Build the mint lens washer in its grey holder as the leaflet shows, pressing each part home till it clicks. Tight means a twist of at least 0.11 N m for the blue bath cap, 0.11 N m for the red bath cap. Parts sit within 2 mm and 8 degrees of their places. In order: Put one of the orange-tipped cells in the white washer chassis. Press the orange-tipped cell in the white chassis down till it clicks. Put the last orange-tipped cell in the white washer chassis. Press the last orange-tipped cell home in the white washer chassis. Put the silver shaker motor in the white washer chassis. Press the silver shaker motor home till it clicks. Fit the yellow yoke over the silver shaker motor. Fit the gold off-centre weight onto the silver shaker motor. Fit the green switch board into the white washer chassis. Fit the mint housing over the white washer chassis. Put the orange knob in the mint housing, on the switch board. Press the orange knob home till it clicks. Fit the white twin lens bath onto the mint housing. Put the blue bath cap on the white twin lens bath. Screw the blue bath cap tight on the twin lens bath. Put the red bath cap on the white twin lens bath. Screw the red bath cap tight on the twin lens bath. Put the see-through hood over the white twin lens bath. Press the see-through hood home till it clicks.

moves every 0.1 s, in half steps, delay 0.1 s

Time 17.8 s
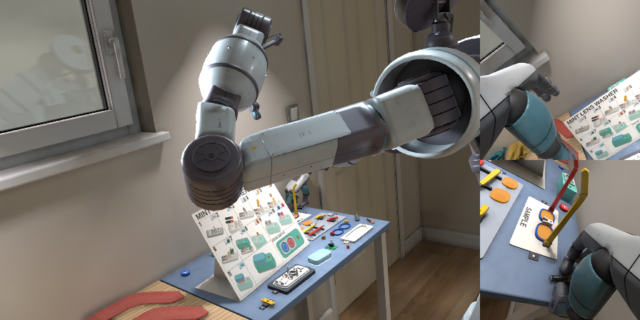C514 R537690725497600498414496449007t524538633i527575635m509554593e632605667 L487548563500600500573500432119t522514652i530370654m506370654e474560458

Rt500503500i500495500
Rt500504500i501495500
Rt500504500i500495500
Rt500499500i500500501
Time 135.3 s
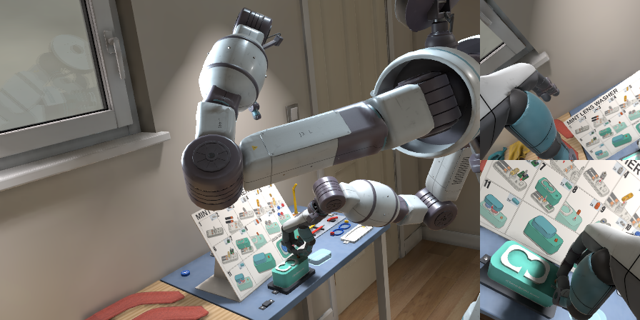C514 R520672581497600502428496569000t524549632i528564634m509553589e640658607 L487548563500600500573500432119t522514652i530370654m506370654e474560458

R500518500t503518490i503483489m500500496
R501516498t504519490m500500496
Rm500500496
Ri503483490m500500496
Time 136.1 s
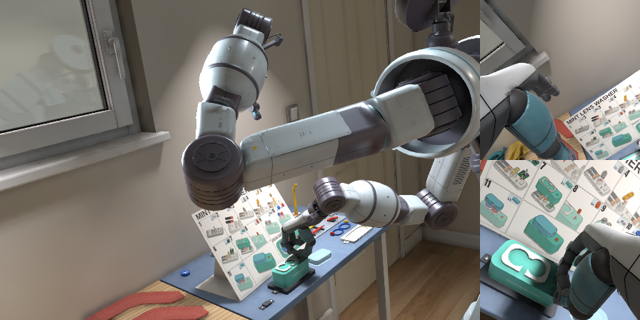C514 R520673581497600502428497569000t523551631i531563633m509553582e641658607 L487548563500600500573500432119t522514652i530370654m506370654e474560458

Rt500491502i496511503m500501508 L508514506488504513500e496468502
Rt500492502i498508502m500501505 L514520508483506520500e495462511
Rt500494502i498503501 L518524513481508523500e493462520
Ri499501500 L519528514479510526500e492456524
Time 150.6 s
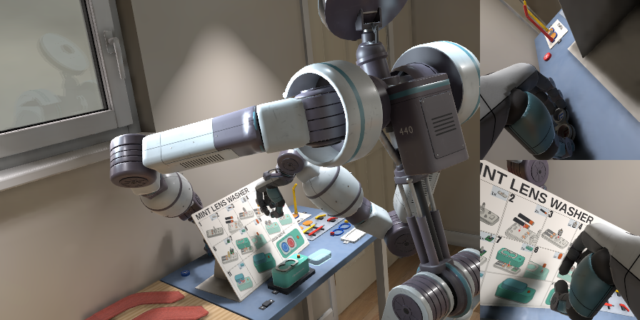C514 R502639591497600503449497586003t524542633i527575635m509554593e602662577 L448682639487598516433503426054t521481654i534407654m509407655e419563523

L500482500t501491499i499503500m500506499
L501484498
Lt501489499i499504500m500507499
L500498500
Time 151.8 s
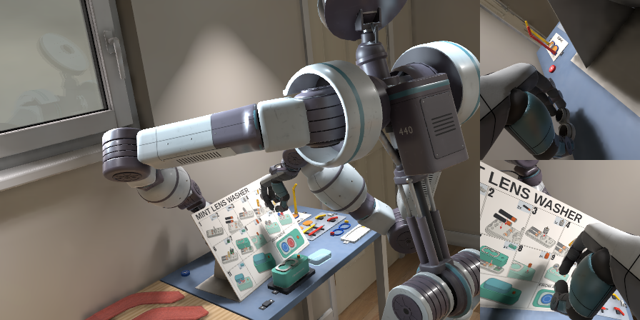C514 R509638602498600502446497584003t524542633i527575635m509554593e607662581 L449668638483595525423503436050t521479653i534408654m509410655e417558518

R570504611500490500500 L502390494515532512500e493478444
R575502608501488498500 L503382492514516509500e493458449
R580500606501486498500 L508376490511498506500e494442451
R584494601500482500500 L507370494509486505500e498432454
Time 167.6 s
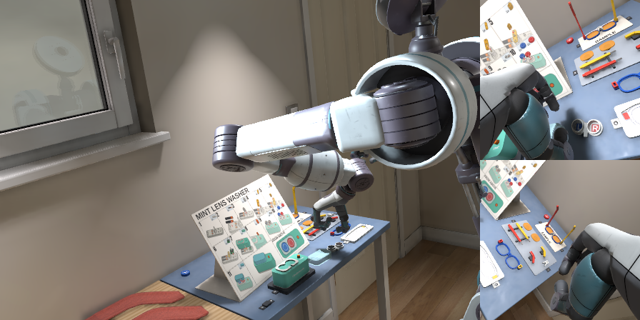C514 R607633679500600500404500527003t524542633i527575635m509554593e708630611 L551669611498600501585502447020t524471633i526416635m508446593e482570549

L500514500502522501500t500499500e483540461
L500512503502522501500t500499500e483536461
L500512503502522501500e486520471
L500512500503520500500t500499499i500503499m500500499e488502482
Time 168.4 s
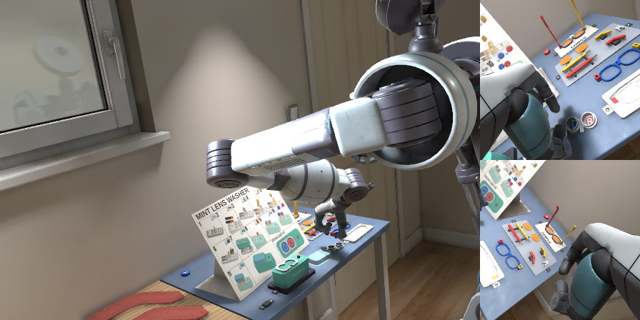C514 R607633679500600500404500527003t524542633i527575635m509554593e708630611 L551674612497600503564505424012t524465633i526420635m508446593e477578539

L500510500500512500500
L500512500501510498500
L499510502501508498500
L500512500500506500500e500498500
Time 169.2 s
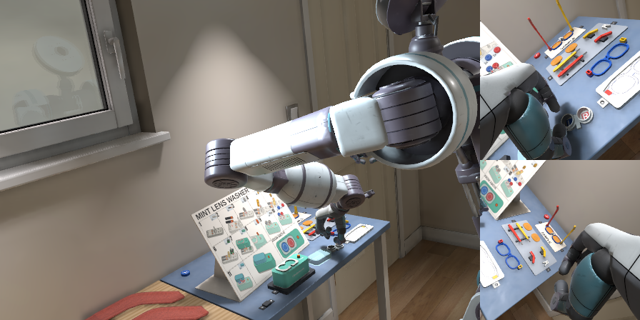C514 R607633679500600500404500527003t524542633i527575635m509554593e708630611 L551678612497600504556505417012t524465633i526419635m508446593e476577537

hold
hold
L504504508
L511512515
L517520522501500498500
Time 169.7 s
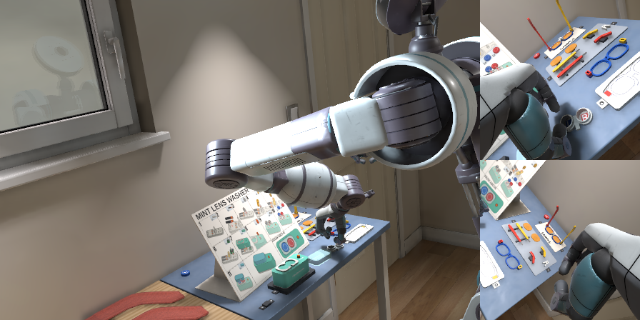C514 R607633679500600500404500527003t524542633i527575635m509554593e708630611 L552678613497600504556505417012t524465633i526419635m508446593e476577538

L517526522e515536503
L510530514e511550488
L502530504e507546483
L498522499
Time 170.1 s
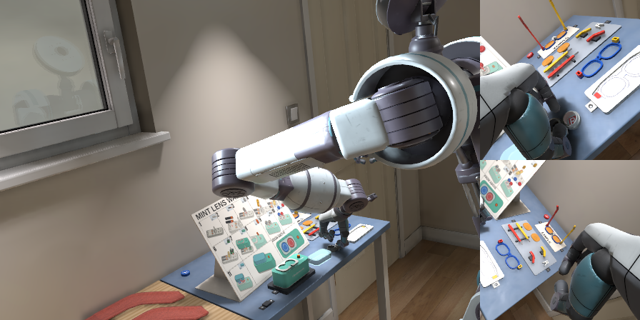C514 R607633679500600500404500527003t524542633i527575635m509554593e708630611 L554684617497600504556505417012t524465633i526419635m508446593e479584539

L500512500
hold
hold
hold
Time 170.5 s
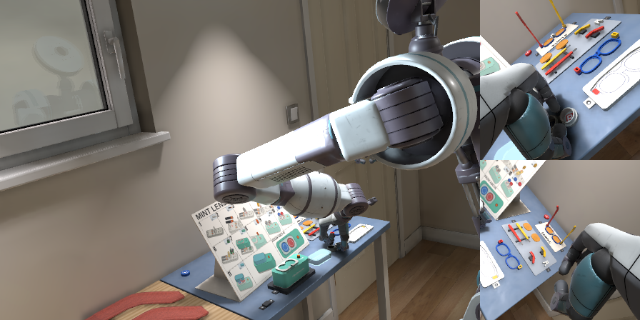C514 R607633679500600500404500527003t524542633i527575635m509554593e708630611 L554686616498600505556505417012t524465633i526419635m508446593e480588537

hold
L500502500500502500500
L500504500499502502500
L500504500
hold
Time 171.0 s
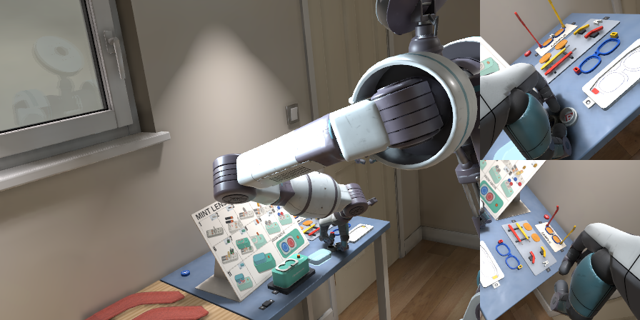C514 R607633679500600500404500527003t524542633i527575635m509554593e708630611 L554687616497600504555505417012t524464633i526419635m508446593e480588537

hold
L500500500
L500496500t500499501i500502500
Lt500496500i500505500
Lt500496500
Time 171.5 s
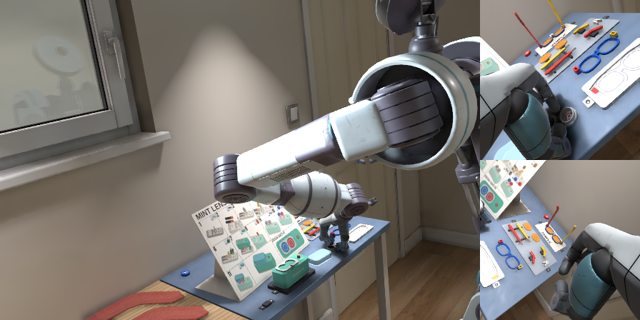C514 R607633679500600500404500527003t524542633i527575635m509554593e708630611 L554687616497600504555505417011t524464633i526420635m508446593e480588537

L500500500i500505500
Lt500498500i500505500
Lt500498500i500505500
Lt500497500i501505500
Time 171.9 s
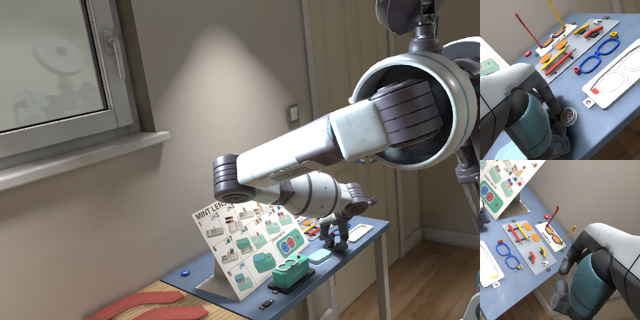C514 R607633679500600500404500527003t524542633i527575635m509554593e708630611 L554686616497600504555505417004t524460633i527426635m508446593e480588537

Lt500496500i501505500
Lt500496500i500505500
Lt500501500i500501500
Lt501497498i501503498m500500498
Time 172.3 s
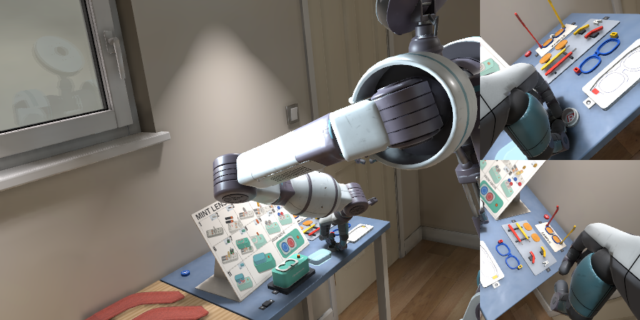C514 R607633679500600500404500527003t524542633i527575635m509554593e708630611 L554686616497600504555505417000t524457634i527431636m508446593e480588537

Lt501493496i501506495m500501496
Lt501492496i501507496
Lt501495498i501504498m500500496
L500498500t501494498i501505498m500500496
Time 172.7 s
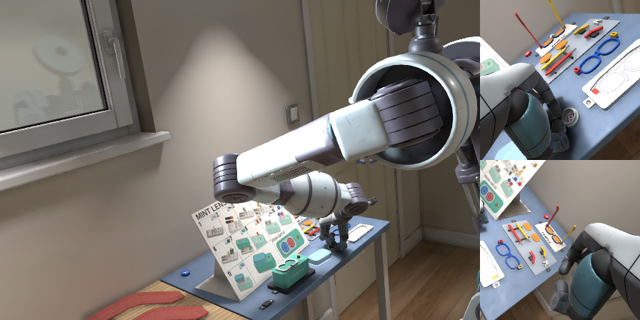C514 R607633679500600500404500527003t524542633i527575635m509554593e708630611 L554686616497600504555505417000t524458633i527431635m509446590e480588537

L500492500m500500496
L500484500m500500496
L498474499t501495498m500500496e493482503
L495466494m500500496e488474499
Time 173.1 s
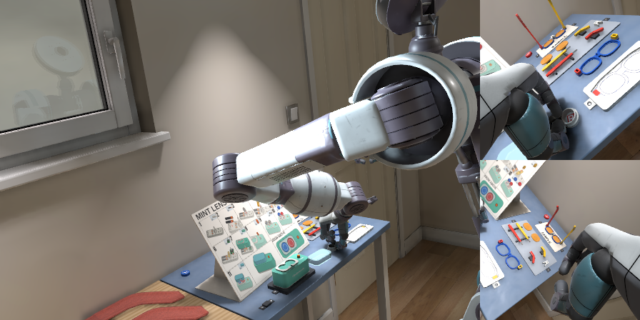C514 R607633679500600500404500527003t524542633i527575635m509554593e708630611 L554685616497600504555505417000t524457634i527431636m509446586e480587537

L481454482500498500500m500500496e477468484
L465444463500492500500m500499497e464464465
L445436442500488500500e452458444
L433434428500486500500t502494497i501506497m500498499e446452428
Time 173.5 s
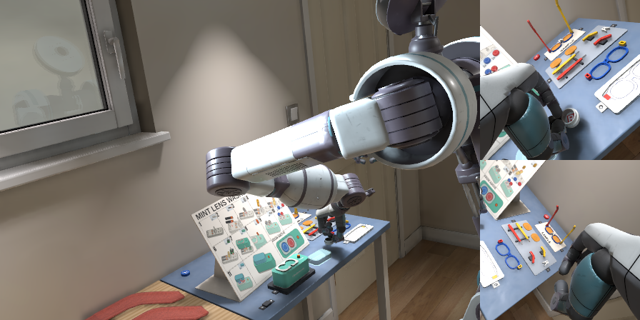C514 R607633679500600500404500527003t524542633i527575635m509554593e708630611 L551676613497600504557505418000t524457634i527431636m509446580e475581534

L423438421500484500500t502493497e445452412
L421446417497484500500t501492496i501507496e449456403
L419460413497484500500t502491496i502508496e452462395
L416474411497482500500t502490495i502509495e458468387
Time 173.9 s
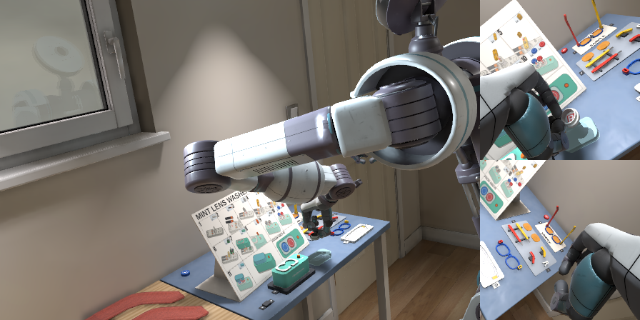C514 R607633679500600500404500527003t524542633i527575635m509554593e708630611 L536663597496600505565506425000t524457634i527431636m509444579e464572516

L413492409498480499500t502489495e465476380
L414504410500482500500i501509495e473482378
L422520413499484502500e480492386
L431526424499486502500e490498400
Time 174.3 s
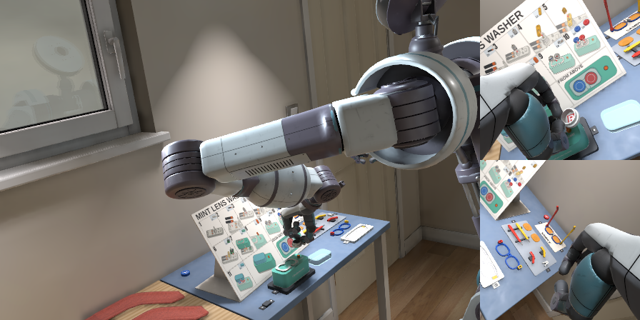C514 R607633679500600500404500527003t524542633i527575635m509554593e708630611 L519660578497600504575505434000t523457634i528431635m509444579e456566491

L446530445497488500500e496502426
L464530465497492500500e499506453
L484520484500496500500e499506480
hold
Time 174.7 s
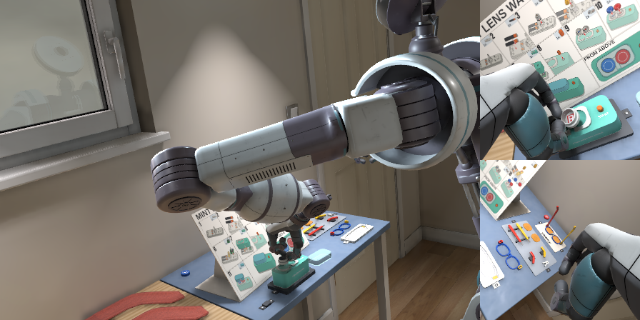C514 R607633679500600500404500527003t524542633i527575635m509554593e708630611 L507666566496600503580505440000t523457634i527432635m509444579e455567475

hold
L500498500
L502500501497500500500
L504504512494496498500
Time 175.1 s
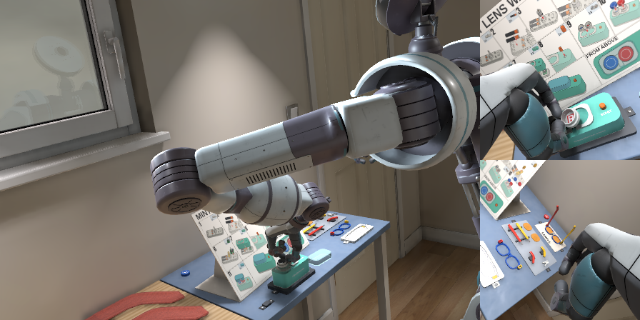C514 R607633679500600500404500527003t524542633i527575635m509554593e708630611 L507666565496600503580505440000t523457634i527432635m509444579e455567474

L504506525491494499500
L504508522493496500500
L502508511496498499500
L502508501
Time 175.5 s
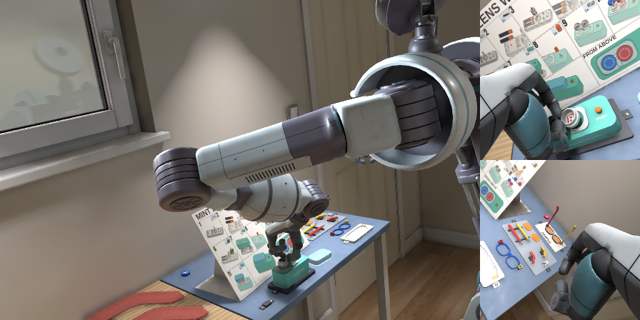C514 R607633679500600500404500527003t524542633i527575635m509554593e708630611 L507668568497600498582502442000t523457634i527432635m509444579e455568481

L501508498
L498508499
L497506500
L497506500
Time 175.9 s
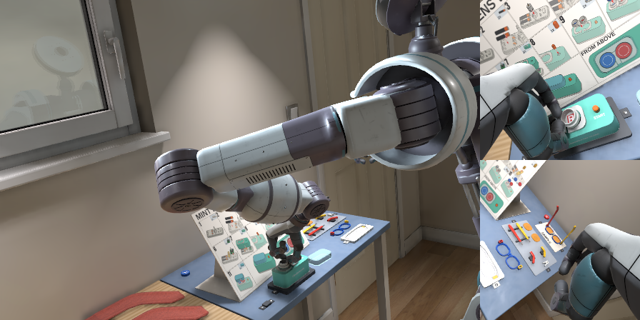C514 R607633679500600500404500527003t524542633i527575635m509554593e708630611 L507669568497600498582501443000t523457634i527432635m509444579e455569481

hold
L500504500
hold
hold
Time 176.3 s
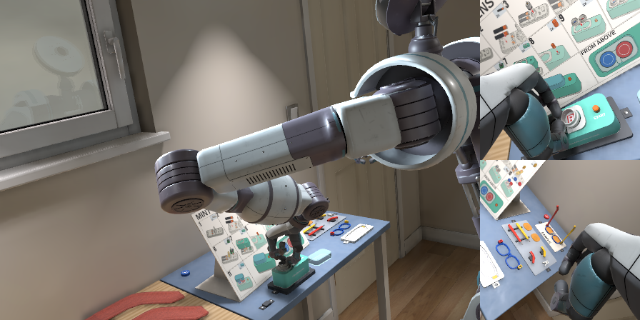C514 R607633679500600500404500527003t524542633i527575635m509554593e708630611 L507670569497600498582501443000t523457634i527432635m509444579e455569481

Lt503488494
hold
hold
L503504500t503487494i502510495
L503508500i502511495
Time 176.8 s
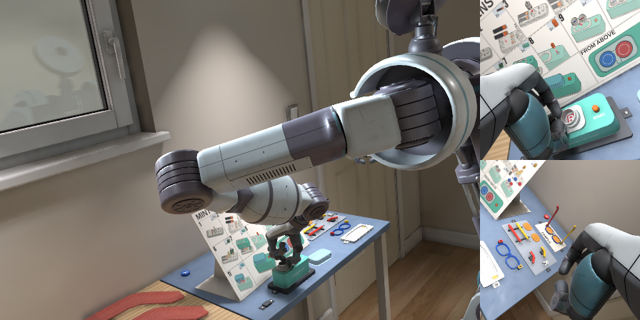C514 R607633679500600500404500527003t524542633i527575635m509554593e708630611 L507670569497600498582501443000t523457634i527431635m509444579e455570481

L500512500e502502504
L500514500t503487493e500502503
L501518498e500506503
L501524498e500512503
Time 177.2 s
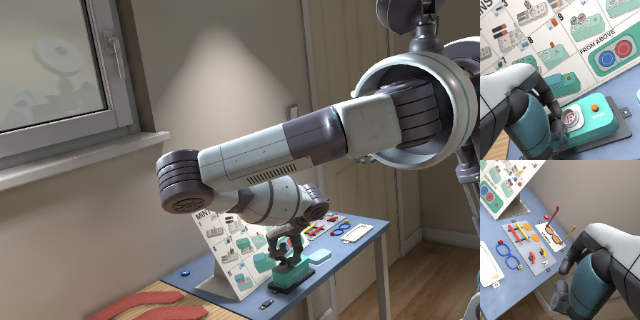C514 R607633679500600500404500527003t524542633i527575635m509554593e708630611 L507671569497600498582502443000t523457634i527432636m509444579e456570482

L501528498e502514504
L501530498e502516504
L501532498t502487495i502512495e502518504
L501536498498502499500e503518507
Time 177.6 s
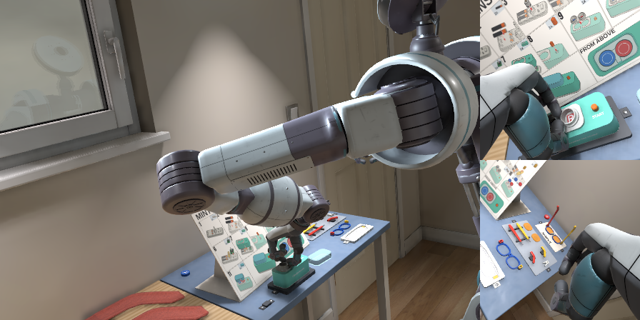C514 R607633679500600500404500527003t524542633i527575635m509554593e708630611 L507672569497600499582502443000t523458633i527431634m509444579e456570482

hold
hold
hold
L501518498500500500500
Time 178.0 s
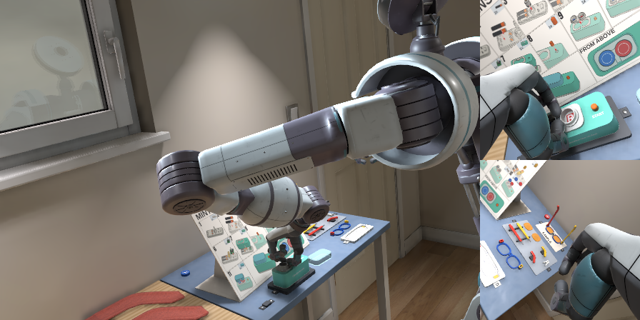C514 R607633679500600500404500527003t524542633i527575635m509554593e708630611 L507672569497600499582502443000t523458632i528431633m509444579e456570481

L501506498
L500502500
Lt502490496i502509496
L503504500t501497498i501503498
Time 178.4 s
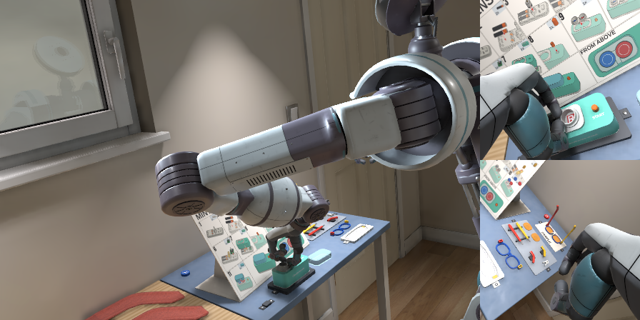C514 R607633679500600500404500527003t524542633i527575635m509554593e708631611 L507671569497600500582502443000t523458634i527432635m509444579e455571481

Lt500500499i500499499
Lt500501499
Lt500502500i500499500
Lt500502500i500498500
Lt500503500i500497500
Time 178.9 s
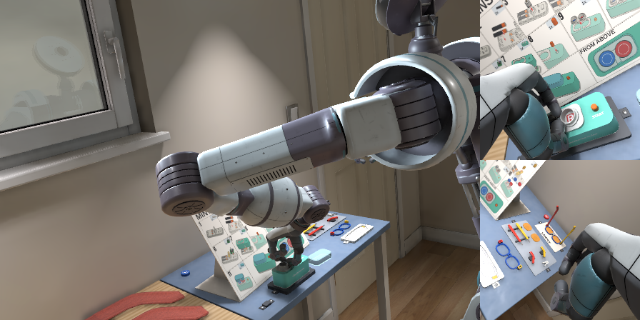C514 R607633679500600500404500527003t524542633i527575635m509554593e708630611 L507672569497600499582502443001t523458633i527431634m509444579e456571481

L500502500t500501500i499497500
hold
Lt500499500i499498500m500501503
L500498500t501499500i500498500m500501507
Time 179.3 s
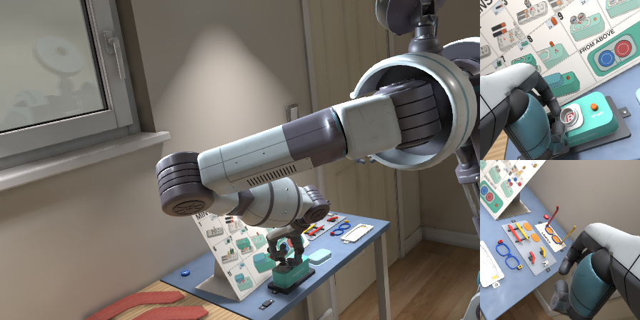C514 R607633679500600500404500527003t524542633i527575635m509554593e708630611 L507672569497600499582502443004t523460633i527427634m509444579e456571481

L497484500500502500500i500498501m500500507
L493464500503506500500m500500508e494468481
L480440503504514498500m500500506e490444459
L467420506502522497500t500501500i499498500m500501505e491426437
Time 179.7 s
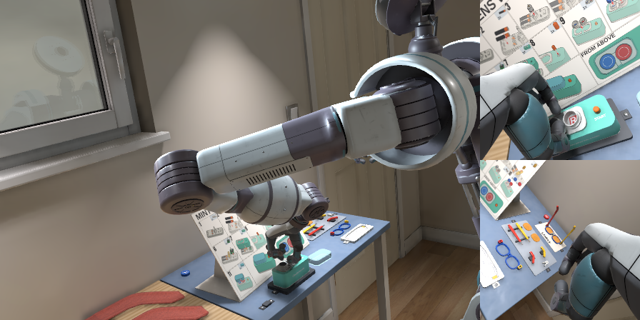C514 R607633679500600500404500527003t524542633i527575635m509554593e708630611 L507668569497600500581502441004t524459633i527425635m509445587e455568479

L456404510502530497500t500505500i499494500m500501503e492412421
L450394516502534497500t500508501i499491500e498406416
L448390522501536498500t500511502i499490500m500500501e503408419
L446388525501538498500t500508501i499493500e510410426
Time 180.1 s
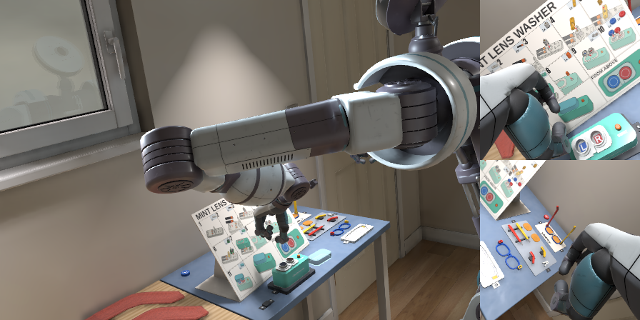C514 R607633679500600500404500527003t524542633i527575635m509554593e708630611 L499650571499600502568502427010t524464633i526419635m509446592e454551465

L442394527500538500500t500504500e513418436
L435398530500538500500e515428444
L422408531501538498500e517434455
L412422531501538498500
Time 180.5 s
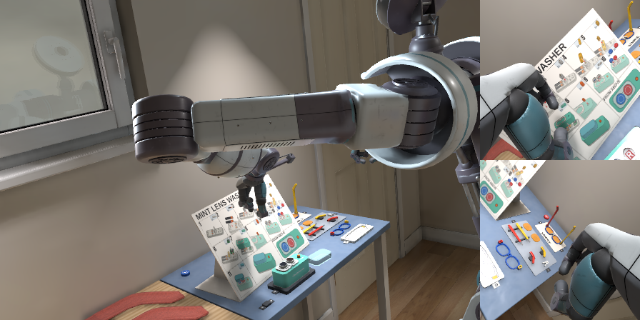C514 R607633679500600500404500527003t524542633i527575635m509554593e708630611 L487627577499600503546503411021t524471634i525413635m509446593e456534452

L402436531501536498500
L398452531501534498500
L395470531501530498500
L393484530501528498500e493518517
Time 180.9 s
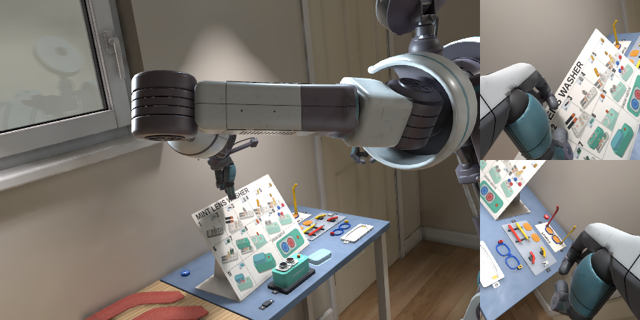C514 R607633679500600500404500527003t524542633i527575635m509554593e708630611 L468613583501600503521503402021t524471634i525413635m509446593e458524448

L392504529501530498500e486548527
L387528528501532498500e483558537
L392550529502532501500
L403574527501532506500
